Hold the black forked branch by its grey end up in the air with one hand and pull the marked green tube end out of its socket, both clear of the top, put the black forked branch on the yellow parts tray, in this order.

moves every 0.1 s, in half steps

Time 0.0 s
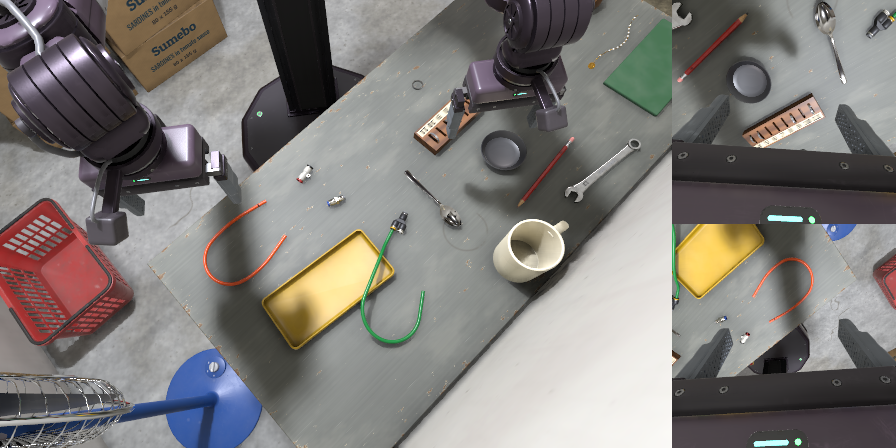C571 R449618297500600500401500489110e425580381 L550644335500600500401500489110e523592421

R497498503500500500460 L499498501500500500460
R501500504499496501460 L496500499500502500460
R507500510494492503460 L490500496497504500460
R513502515489484506500 L483502492497508500500
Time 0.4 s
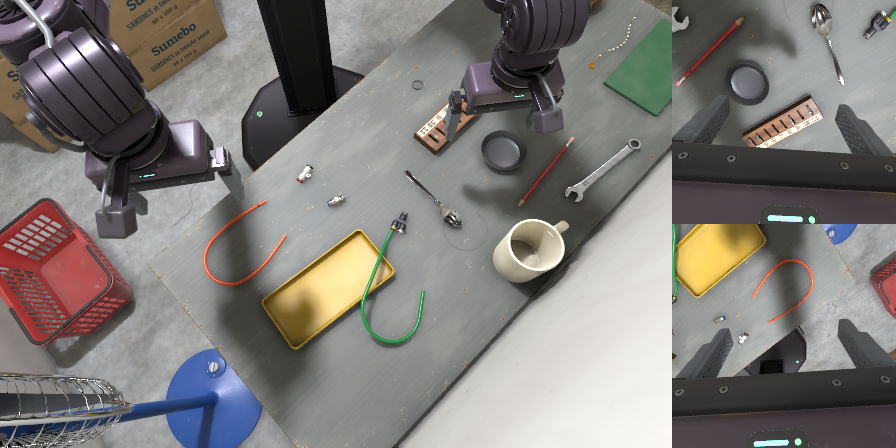C571 R450618298498600497401498485102e424581382 L549644334500600499400500491108e523592421

R520504520484476507500 L474506486497512500500
R524504521483472509460 L472508483496516501460
R526504522483472509460 L470508482496516501460
R526506522482472510460 L470508482496516501460
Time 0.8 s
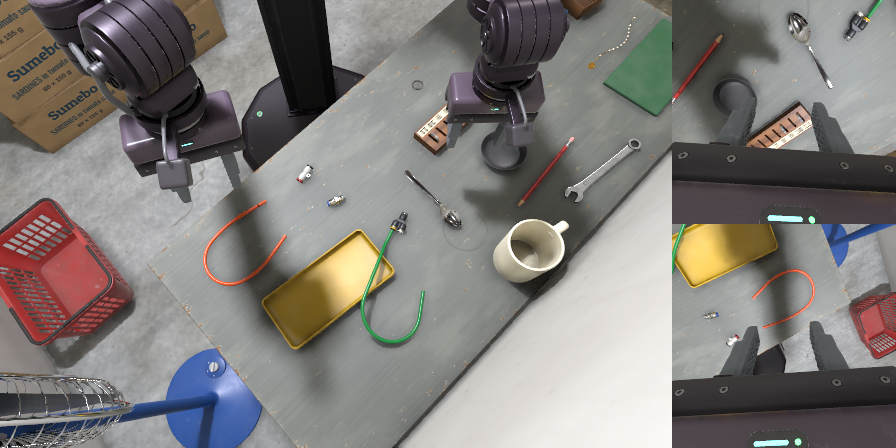C571 R456619302493598483407488465045e420584387 L543646329499600497400499503050e522592420

R526506522482472510500 L470508482494516500500
R526504522483470511500 L470508482494516500500
R528504522485470510500 L470508482497516500500
R528504522483470509500 L470508482497514500500
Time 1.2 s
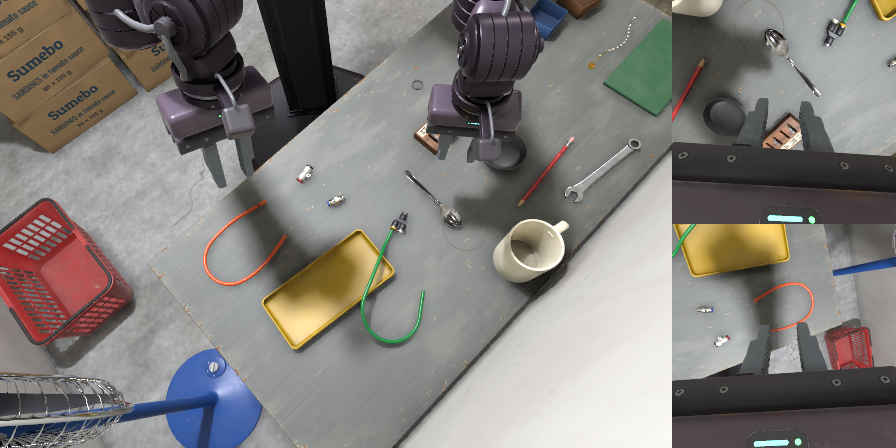C571 R462621307491594468419474448026e412586389 L537649325498600494401499515032e522591418

R528502522482472510500 L470508482496514501500
R528502522482472510500 L472508483496516501500
R528502522483470509500 L470506482494516500500
R530504524483470509500 L470508482494516500500
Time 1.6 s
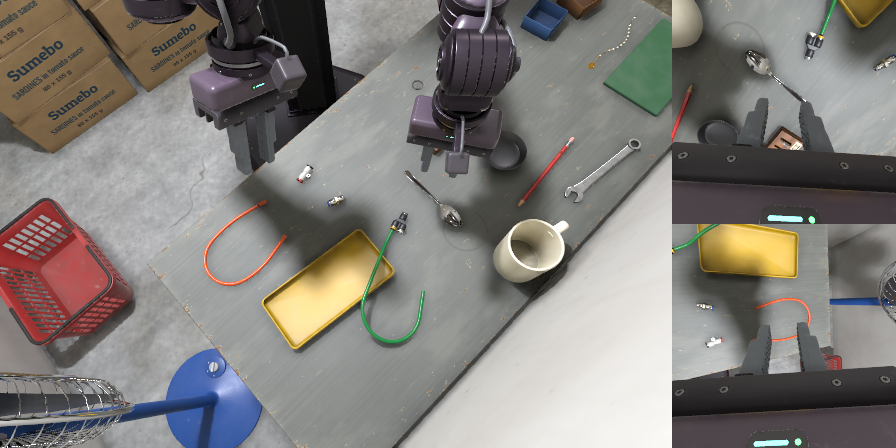C571 R469622311492588453434460436026e402584386 L530651321497600491404499526032e521591416

R530504524483472509500 L472508483496516501500
R531502522482470510500 L470508482496516501500
R531502522482470510500 L470508482496516501500
R530502524483472509500 L472508483496514501500
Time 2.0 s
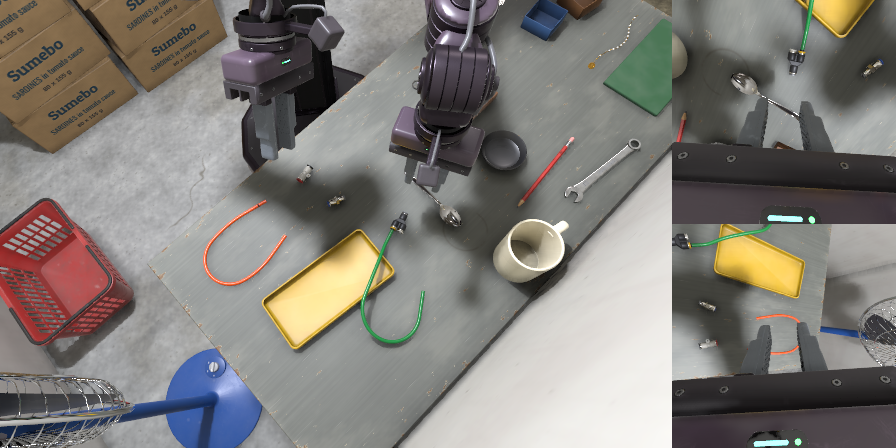C571 R476623316497580440453446430026e394577376 L524653316495599489408499538032e521590413

R530502524483472509500 L472508483496514501500
R524502521487476507500 L474504486496512501500
R517502517492484506500 L483502492497510500500
R509502511494490503500 L490502496
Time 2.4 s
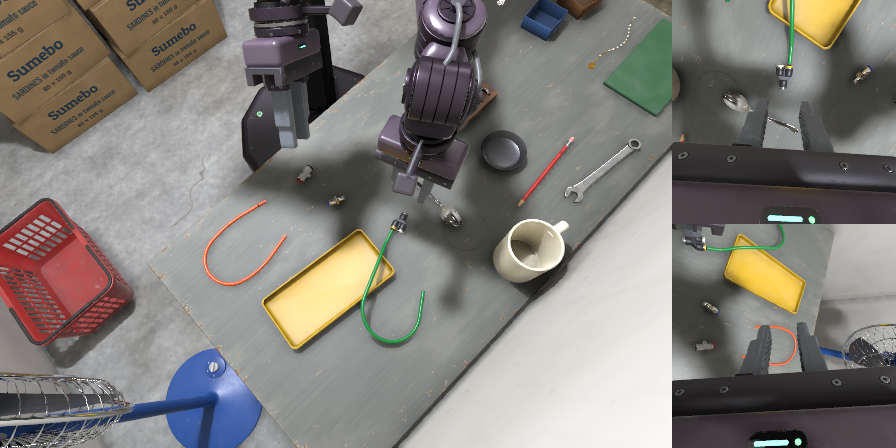C571 R481623319503575433467438429026e392569368 L520654313493599487411500546032e521590410

hold
hold
R500498503
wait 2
R500496503 L499496504
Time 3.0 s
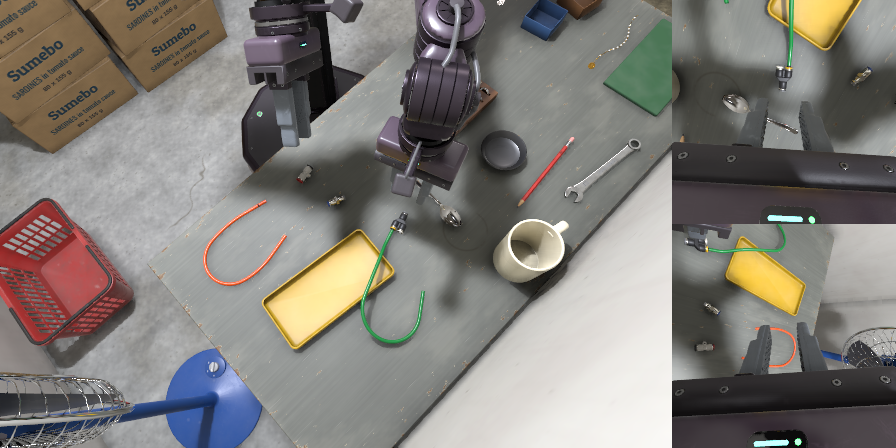C571 R481623320504574433468438429026e392568367 L520655313493599487411500546032e521589410

hold
R499498504 L499498504
hold
hold
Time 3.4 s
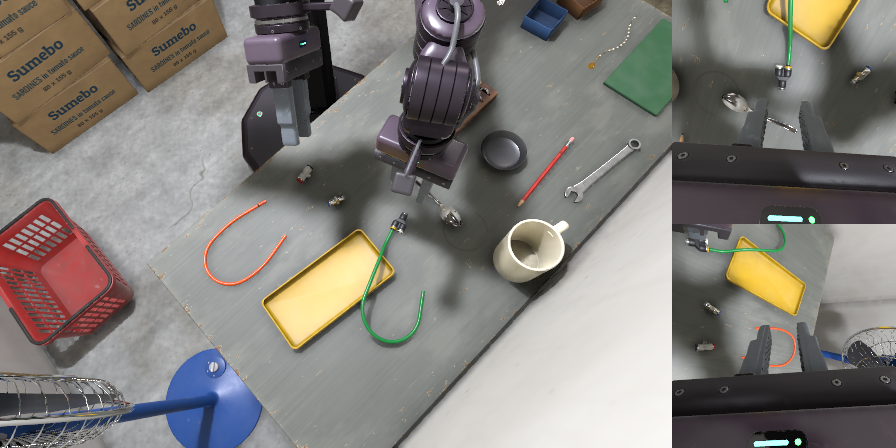C571 R481623320504574433468438429026e392568367 L519654313493599487411500546032e521590410

R499500501 L499500501
R499510501e506510497 L499510501e501510496
R500526503e506528497 L500526503e501528496
R500540503e503542500 L500540503e501540496
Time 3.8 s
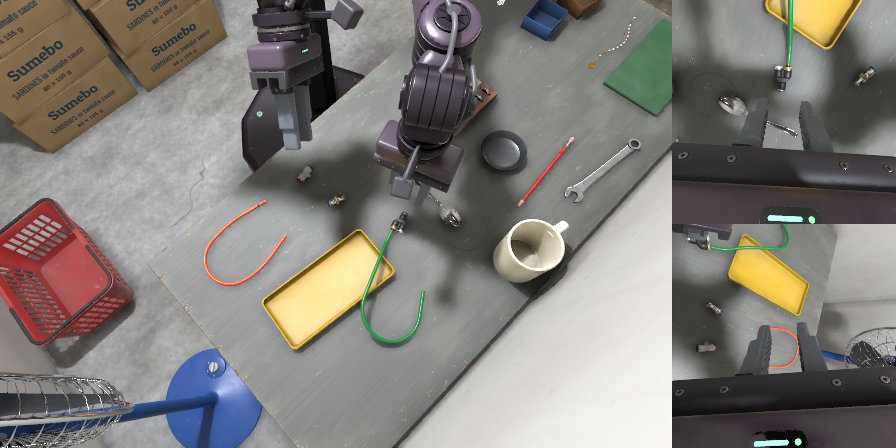C571 R481627320504574433468438429026e393571366 L519659314493599487411500546032e521593410

R499548501e501542499 L501546501e503542494
R499548501e503542497 L499546501e503540494
R499538501e501544501 L499538501e500540494
R499522501e501538504 L500522503e499532496
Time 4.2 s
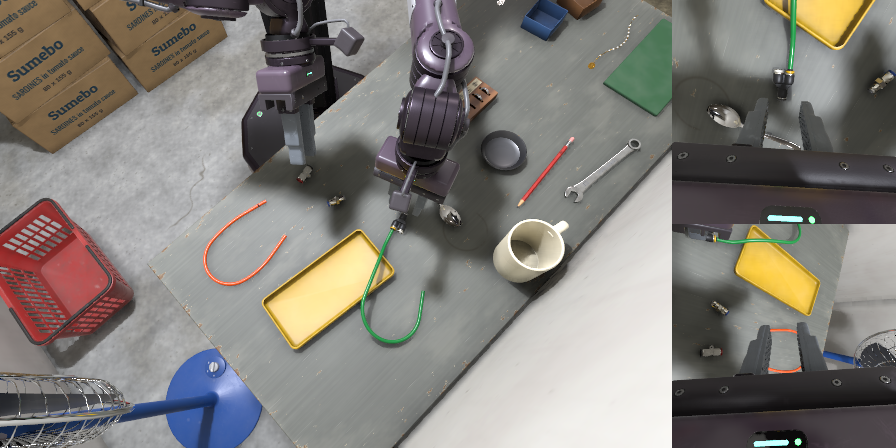C571 R481637320504574433468438429026e393580366 L520668313493599487411500546032e521602410

L500506503
R500500503
hold
hold
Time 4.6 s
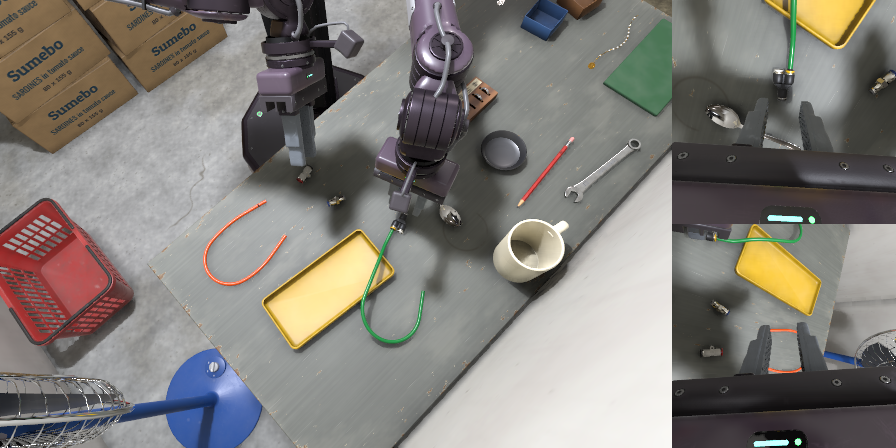C571 R481637320504574433468437429026e392582366 L520669314493599487411500546032e521604410

hold
L499510501
L500522503
L501530501
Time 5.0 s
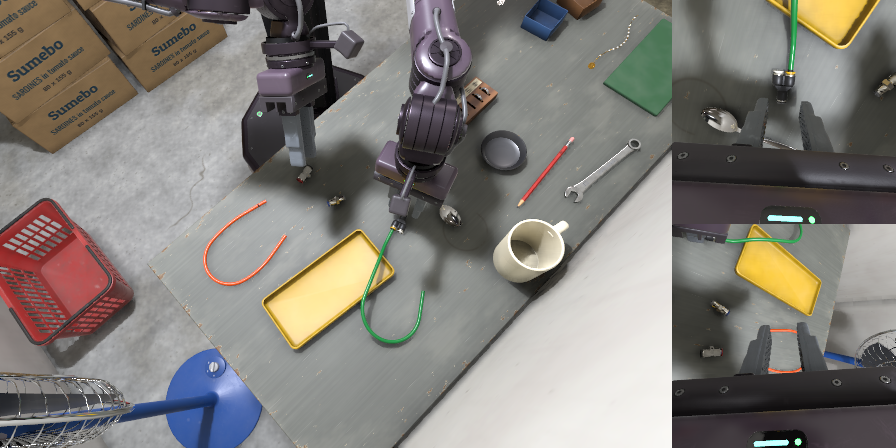C571 R481638320504574433468438429026e392582366 L520672313493599487411500546032e521604410

L501534499
L500530500
L499520501
L499508501
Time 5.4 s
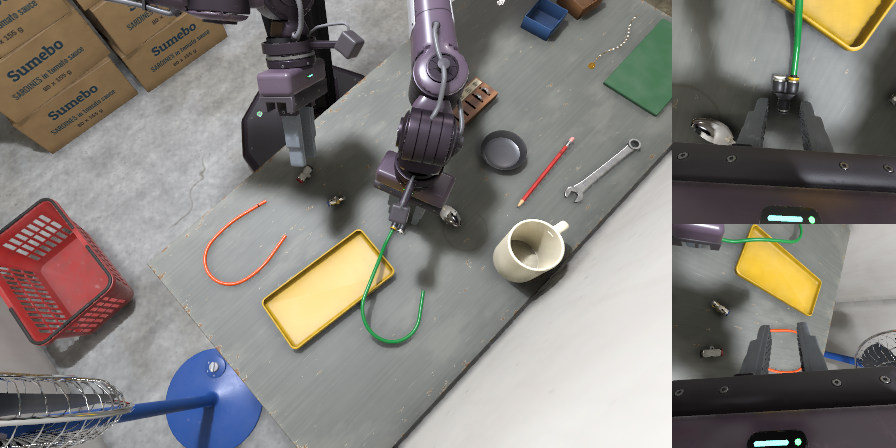C571 R481638320504574433468438429026e392582366 L520678313493599487411500546032e523603408

hold
hold
L500498503500500500468
hold
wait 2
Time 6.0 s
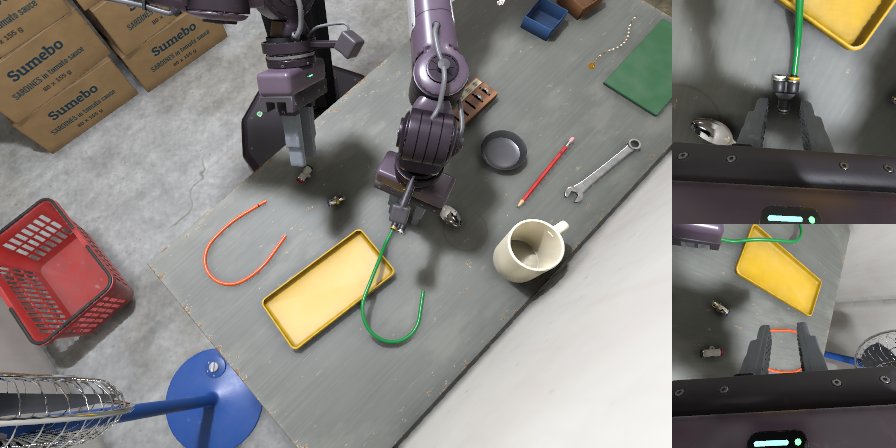C571 R481638320504574433468438429026e392582366 L520678313493599487411500546028e523603408

hold
hold
hold
hold
L499488501
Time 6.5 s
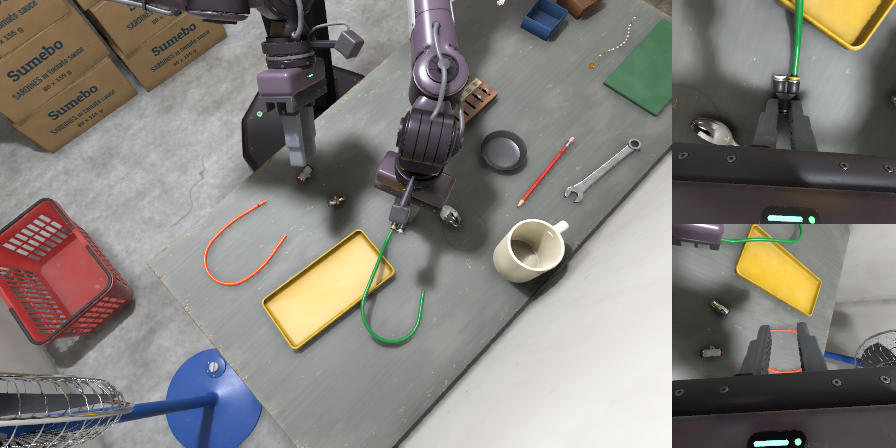C571 R481638320504574433468438429026e392582366 L520678313493599487411500546011e523603408

R500498503 L497466503
R501498504499498501500 L499440504
R503500503497496503500 L500414506
R511502503494492503500 L501402507499506499500
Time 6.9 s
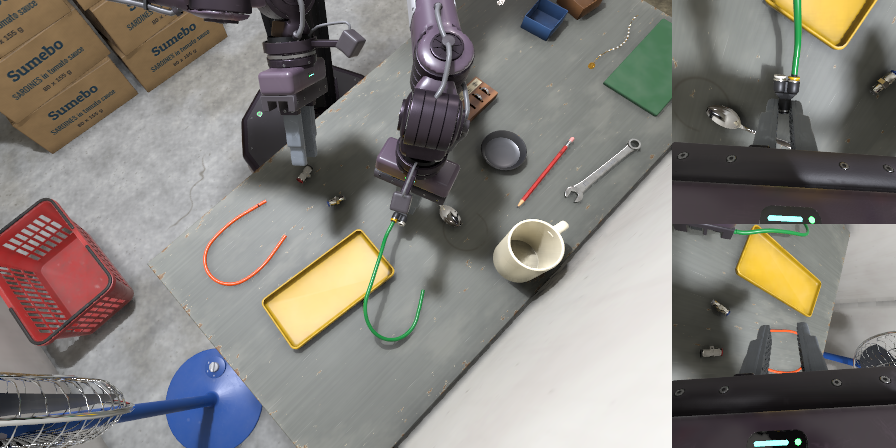C571 R482638320504574433470437429026e393582366 L520666313493599487411500546011e520604411

R523506505490484504500 L499406510496516496500
R531510505487478507500 L500430511493524493500
R537514505483474509500 L499466513491530492500
R541516507482472510500 L500490514491534492500
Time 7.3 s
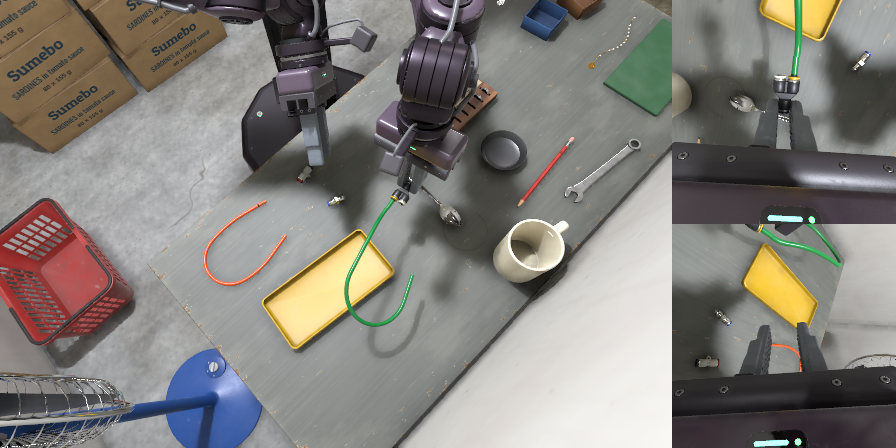C571 R488640321511567427484429432026e399572357 L520651316496598483420507560011e518605414

R541514507483470511500 L500496514490536490500
R540514508485470510500 L499498513490536490500
R540514508483472509500 L497498514490534490500
R540514508482472510500 L497498514489534492500
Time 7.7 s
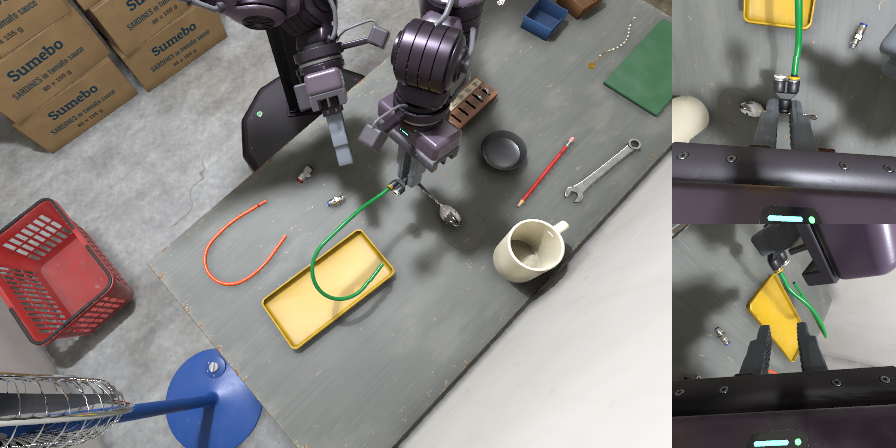C571 R497644322523558422504419441026e411562351 L520651318497597477440517578011e521606419

R540514508482472510500 L499498513489534492500
R533512507486476509500 L497498511491528492500
R524508507492482506500 L497498509494520494500
R513504504494490503500 L497498506497512497500
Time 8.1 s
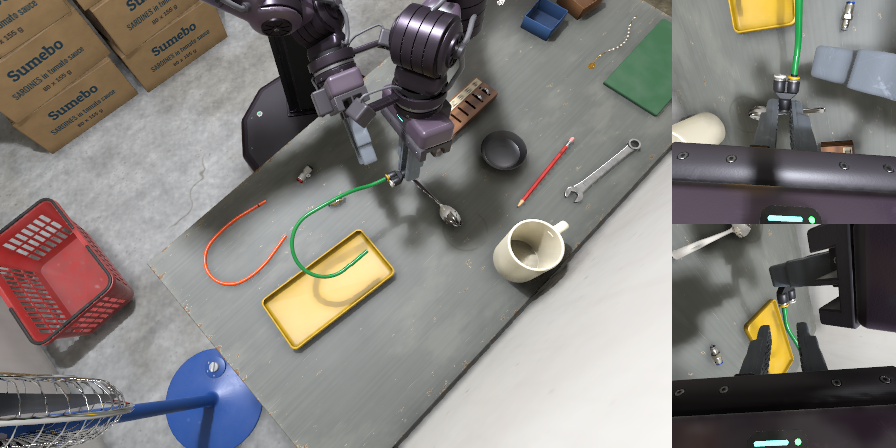C571 R505647323533552421519414452026e423556350 L520651320497596471459525587011e525607424

R503500503 L497498503499506499500
R497498503500498500500
hold
hold
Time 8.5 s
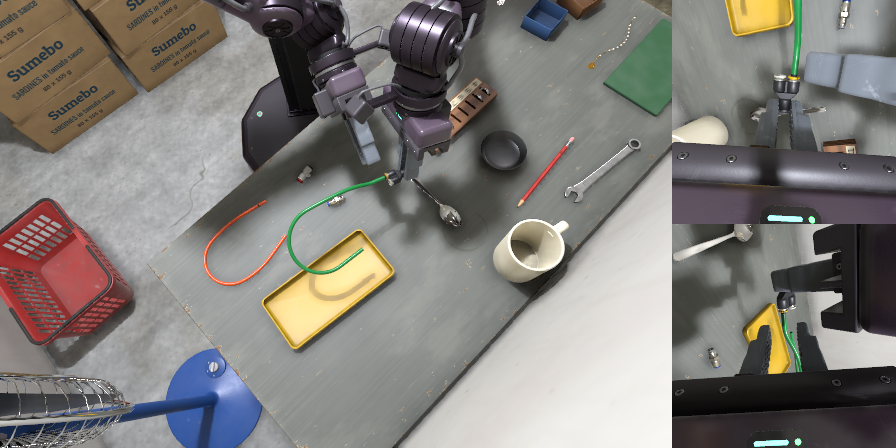C571 R506647323535551421521414453026e424556350 L519651320497596471461526588011e525607424

hold
hold
hold
R496500501
hold
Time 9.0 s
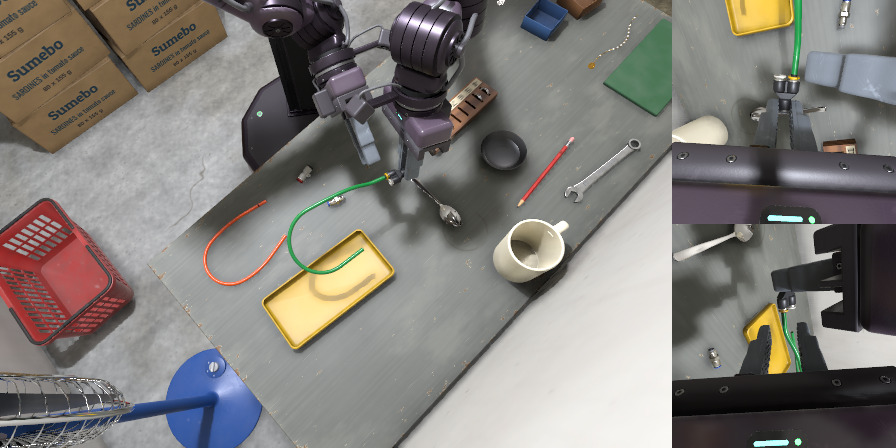C571 R505647323535551422521414453026e424556350 L519651320497596471461526588011e525607424

hold
hold
R504506487
R513516473
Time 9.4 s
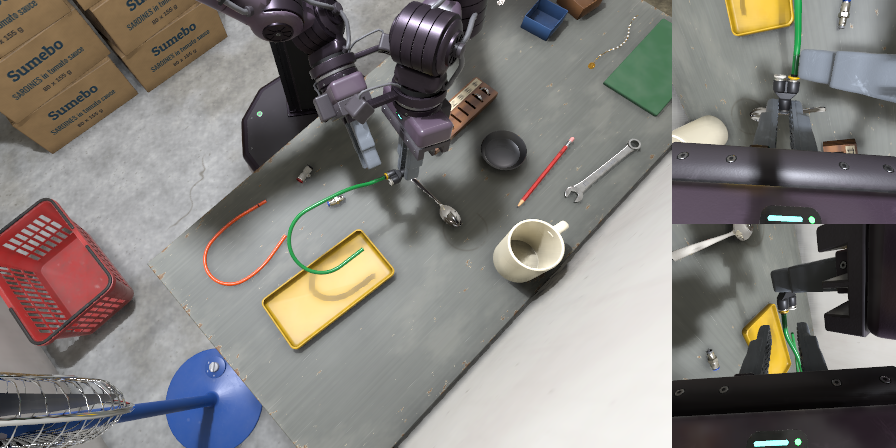C571 R506648321535551421521414453026e424556350 L519651320497596471461526588011e525607424

R512518470
R510514476
R506508486
hold
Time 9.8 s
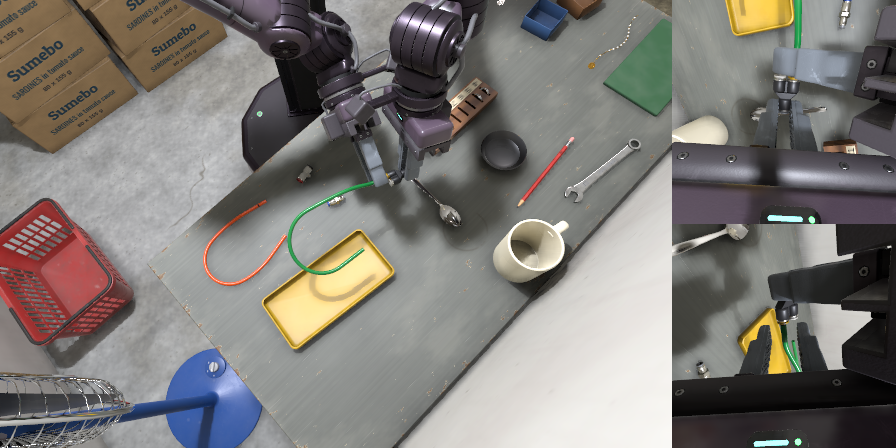C571 R508651316535551421521414453026e427558352 L520651320497596471461526588011e525607424

hold
hold
R499498501500502500474
R499498501
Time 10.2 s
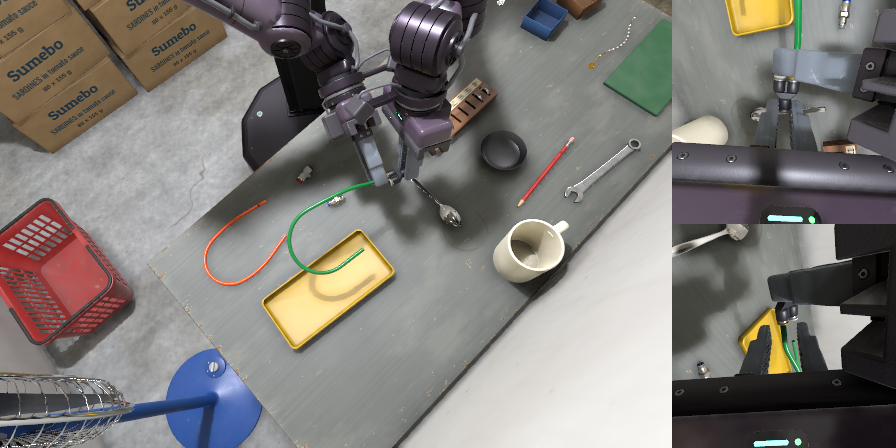C571 R509651316534551421521414453026e427559352 L519651320497596471461526588011e525607424

hold
hold
hold
hold
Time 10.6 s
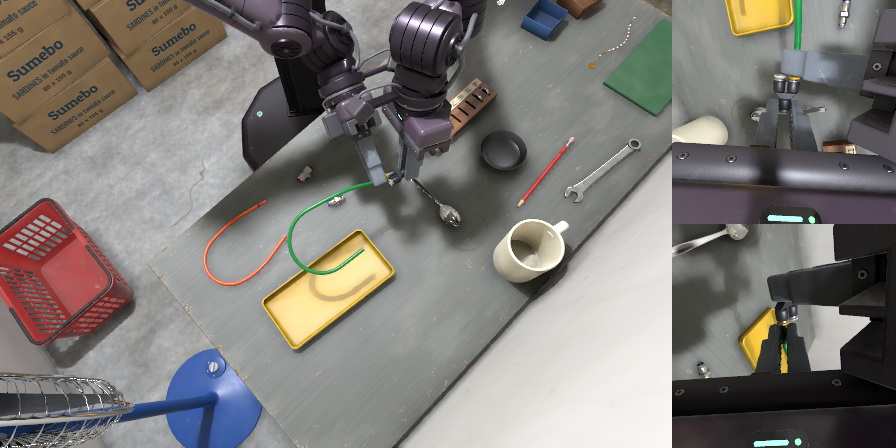C571 R508651316534551421521414453005e427559352 L519651320497596471461526588011e525607424

hold
hold
R496498501
R490498499
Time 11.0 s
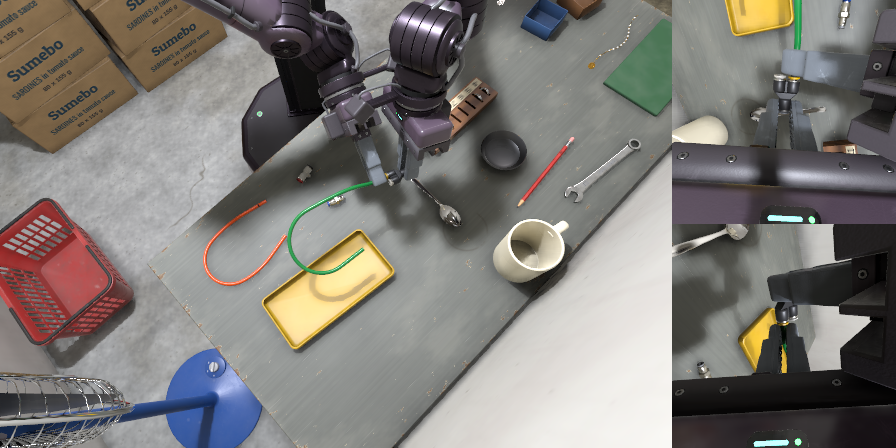C571 R508651316534551421521414453005e427559352 L519651320497596471461526588011e525607424

R483498494
R474498492e493484493
R469500489e493486493
R465500485e487490493
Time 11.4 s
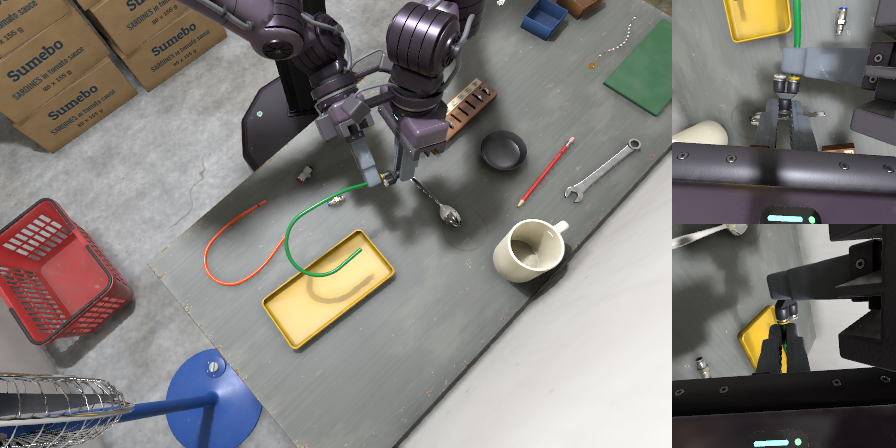C571 R506651315536551422520414453005e426556351 L518651320495595470461526589011e524607424

R459500482e482492493
R463498483e482490493
R476498490
R480498494
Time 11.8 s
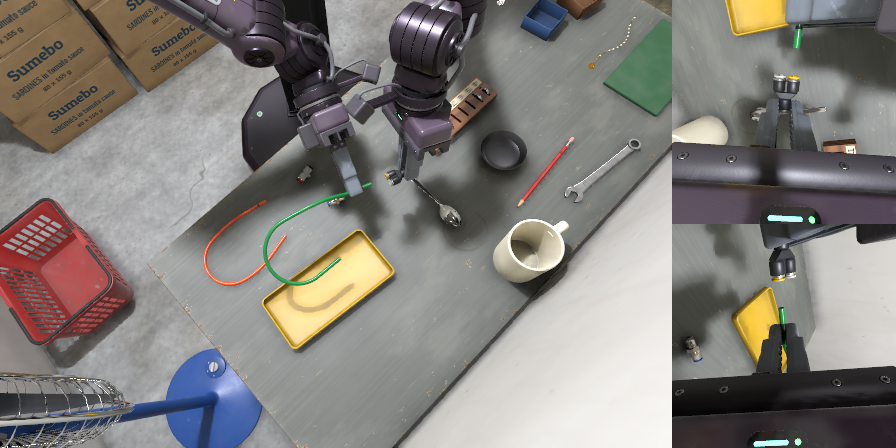C571 R499651312534551421521414453005e423554349 L519651320497596471461526588011e525607424

R484498496
R490498499
hold
hold
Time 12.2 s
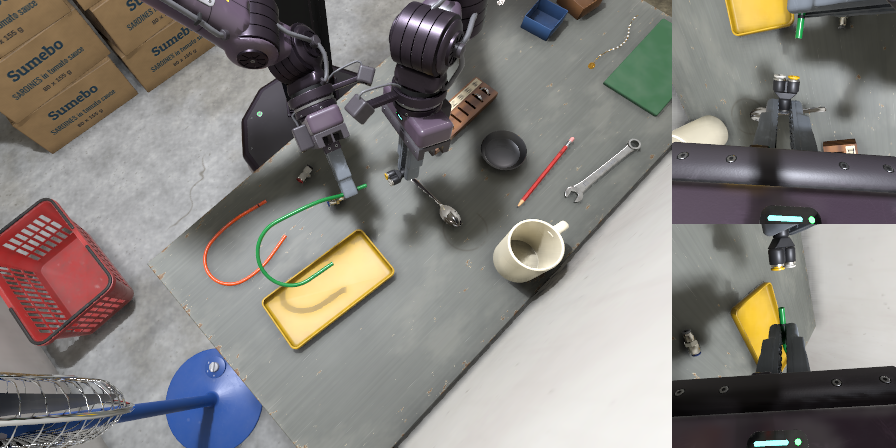C571 R497651311534551421521414453005e421553349 L519651320497596471461526588011e525607424

hold
hold
hold
hold
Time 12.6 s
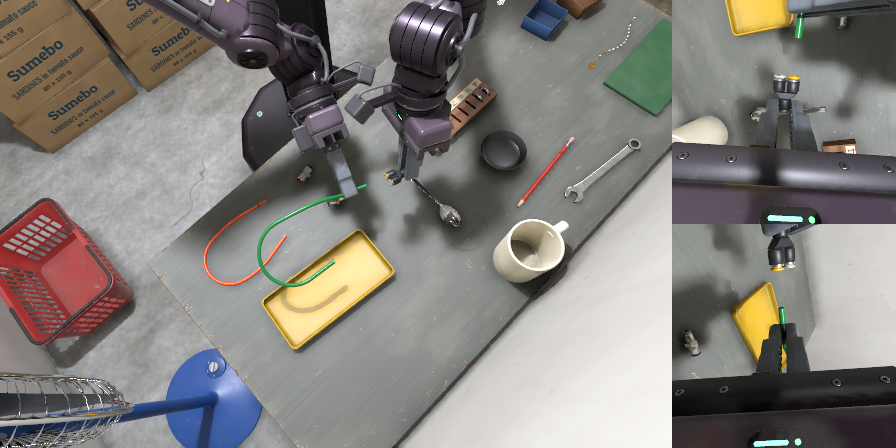C571 R497651311534551421521414453005e421553349 L519651320497596471461526588011e525607424

R504500521501496501500 L493504493501496501500
R512500545506494503500 L484508482504492504500
R519500572509492506500 L474512469507488504500
R523502593510492507500 L467518459509484506500
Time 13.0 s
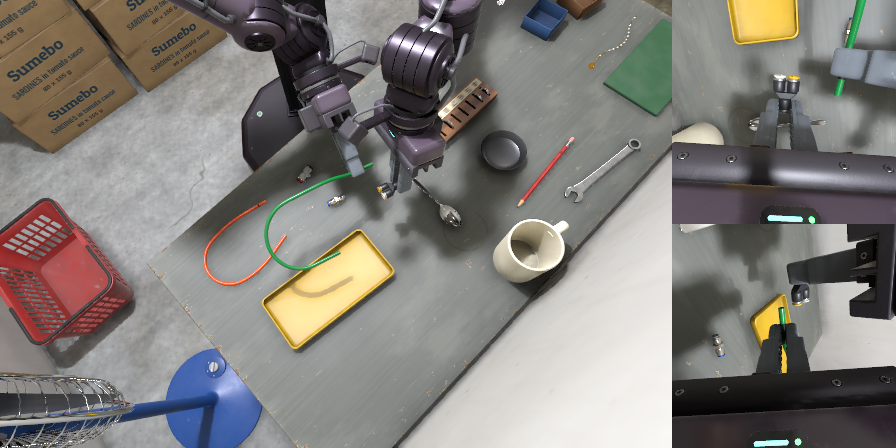C571 R501652323536556426526417450005e421554349 L516654315496597475454521586011e524606419

R526502604513490507500 L464520456510482507500
R528502606514488508500e507524510 L463518455511482508500
R529502607514488508500 L463518455510482507500
R529502607513490507500 L463520455510482507500
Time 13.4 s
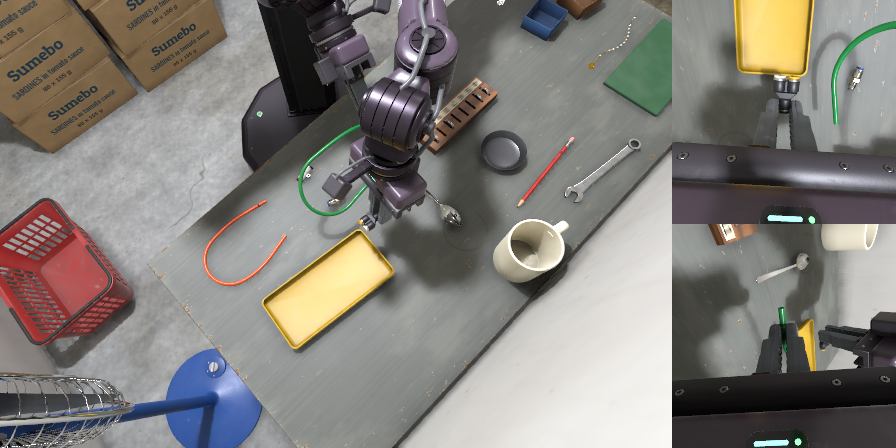C571 R507652346538566435535425444005e422560351 L508659305494598482441511580011e521602405

R529504607513490507500 L466520455510482507500
R528508603514490508500 L463520455510482507500
R523524588520490511500 L470526462509484506500
R516542566524492515500 L477532472506488506500
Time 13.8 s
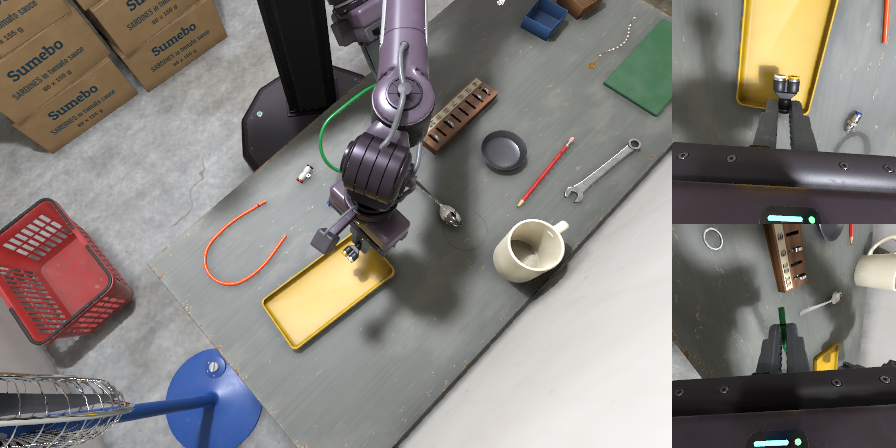C571 R513657366537577448545436438005e424571358 L501665295491599489431501573011e518595390

R509556540526496517500e507546535 L486534486
R503564517524498518500 L494534497
R499564507523500517500 L500534503500500500500
R496562504521500515500 L500530503
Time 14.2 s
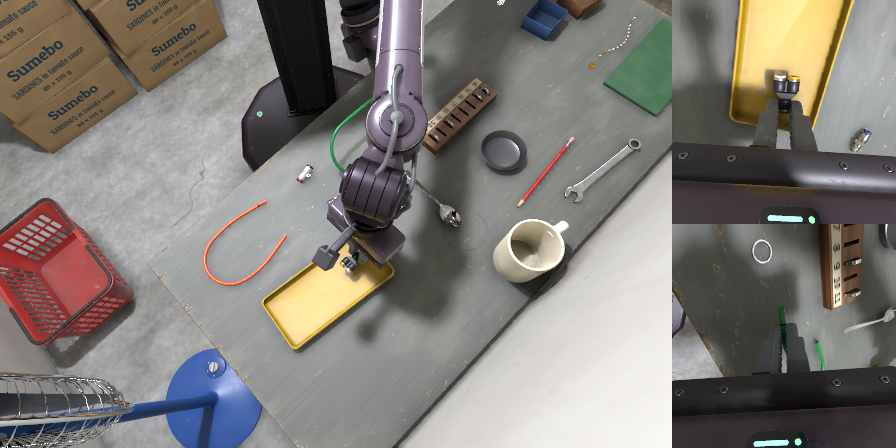C571 R514671370527589463553455428005e426580365 L500673294490599490430500572011e517590385

R497548503514500508500 L497528503
R499532501506500503500 L499524501
R499514501 L500512503
R499502501
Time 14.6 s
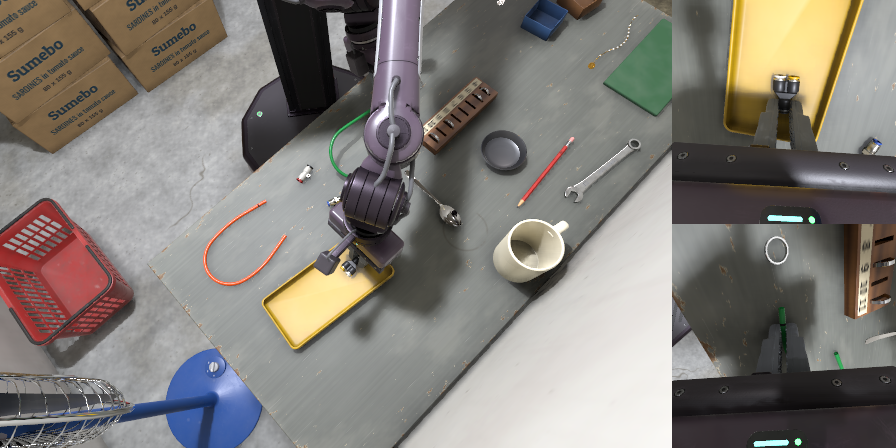C571 R514677370524591467554459426005e428583368 L500677293490599490430500572011e517588382

R499498501
hold
hold
hold
R499498501500500500510 L497498503500500500510
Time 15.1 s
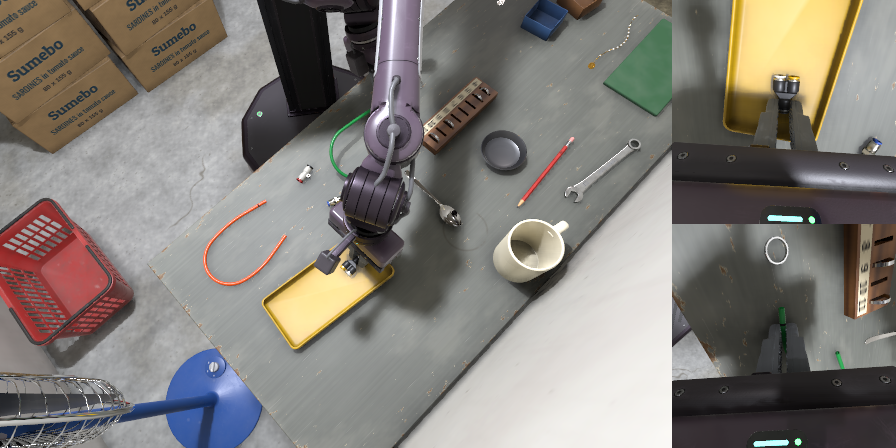C571 R514677370524591467554459426005e428583368 L500677294490599490430500572011e517588382

L497498503500500500509
L499498504
hold
hold
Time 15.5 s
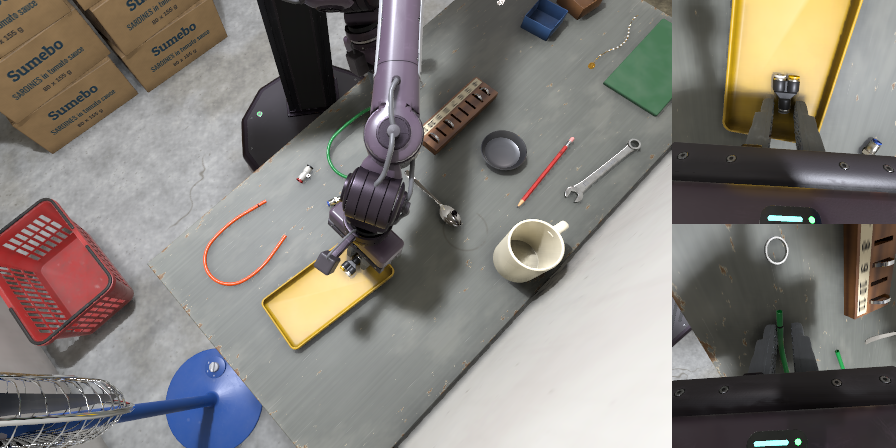C571 R514677370524591467554459426015e428583368 L500677294489599490430500572020e517588382

hold
hold
Le508490489
Le515484481
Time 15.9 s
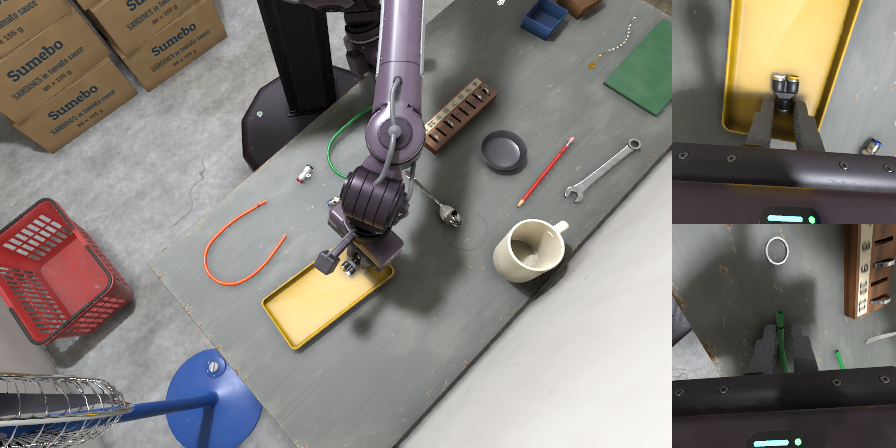C571 R514677370524591467554459426015e428583368 L500677294490599490430500572020e518588382

L500496503e514478477
R497492503 L500486503e511486489
R493480507 L500474506e510500501
R490460513 L497456506
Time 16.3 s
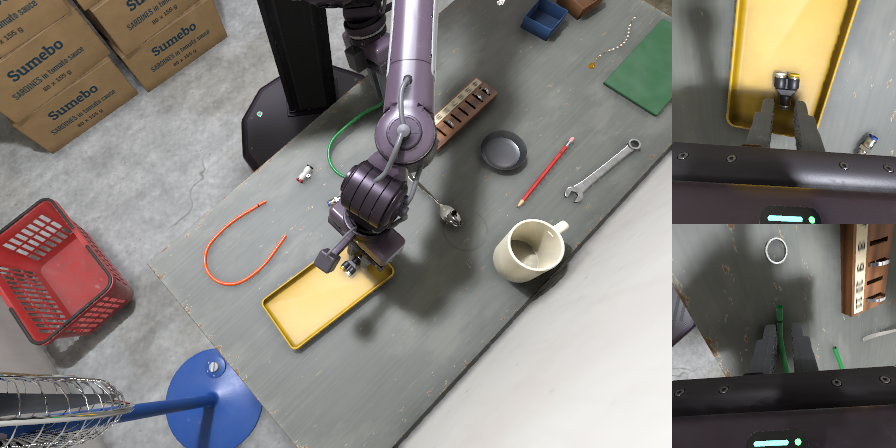C571 R513674371524591467554459426015e427583367 L500674294490599490430500572020e521587381

R489442514 L499438507
R489434514e483498492 L501428507
R490432510e487500496 L504428507
R494442506 L503440506500500500500
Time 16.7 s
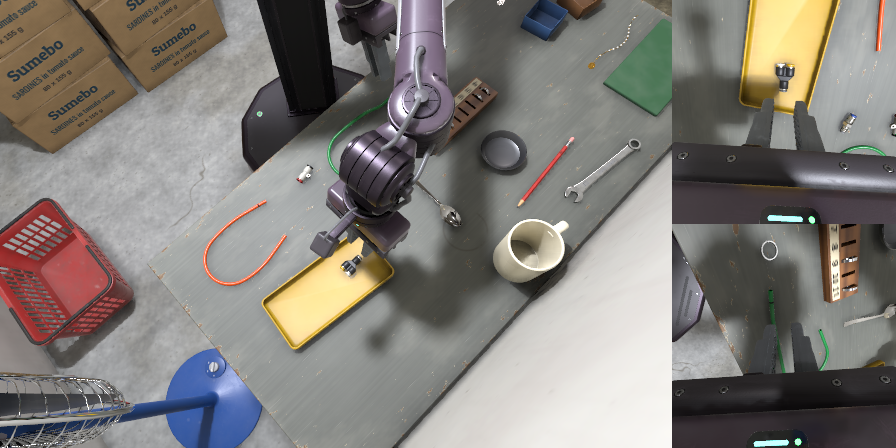C571 R512659373525591467554459426015e423583366 L501659294490599489430501572020e522591386

R494458506 L501458504
R496476504 L499476504
hold
R500498503
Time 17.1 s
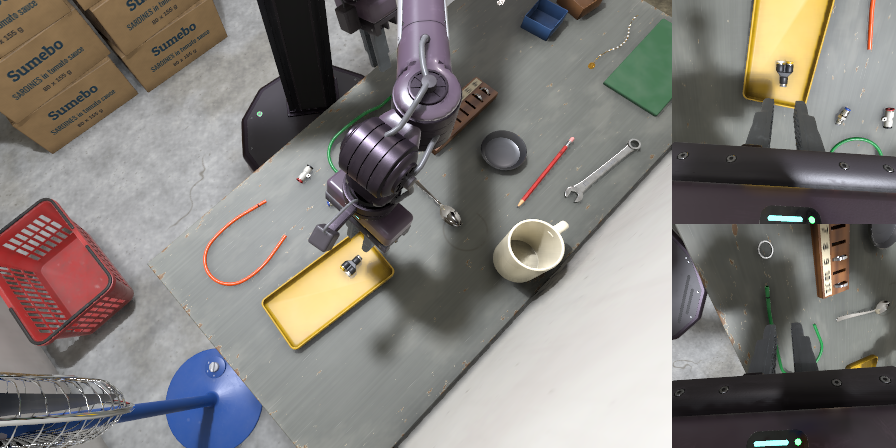C571 R511655374524591467554459426015e422584367 L501655295490599490430500572020e521592387

L499498501
hold
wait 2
L497496503
hold
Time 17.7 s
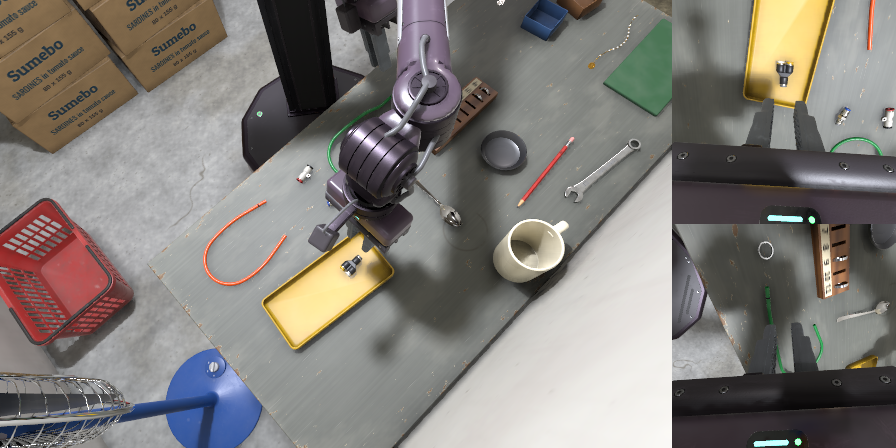C571 R511655374524591467554459426015e422584367 L501655295490599490430500572020e521592386

L497498503
hold
hold
hold
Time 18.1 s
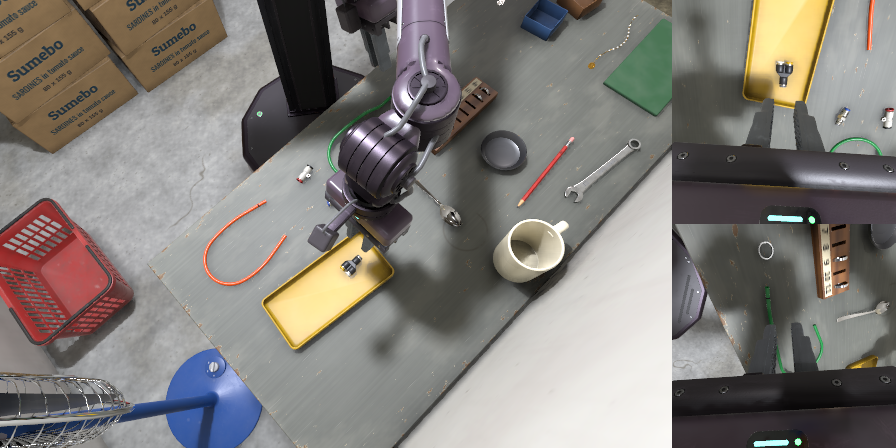C571 R511655374524591467554459426015e422584367 L501655295490599490430500572020e521592387

hold
hold
hold
hold
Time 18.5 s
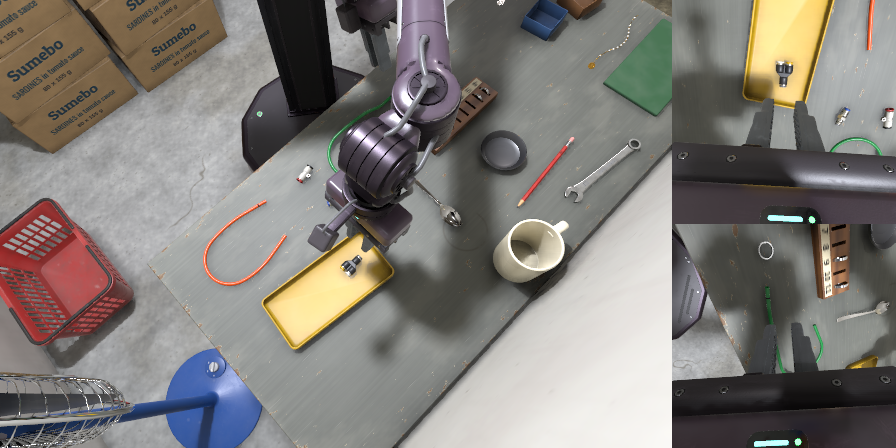C571 R511655374524591467554459426015e422584367 L501655295490599490430500572020e521592387

done
